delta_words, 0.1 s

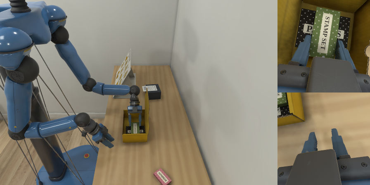R -155 829 668, 57 82 2, 4 0 -100, 35. L -20 863 847, 2 77 -64, -100 0 -4, 55. Base. Camera 903, 0 58 81, 100 0 0

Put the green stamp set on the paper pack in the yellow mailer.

R right 0 L right 1 down 5 tipaway 0 open 14 B500500500
